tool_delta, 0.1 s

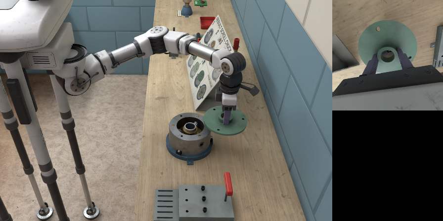R 218 807 964, 0 100 1, -8 1 -100, 54. Base. Camera 957, 0 63 78, 100 0 0

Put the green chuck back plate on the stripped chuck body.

R451503499499500502487 B500500500
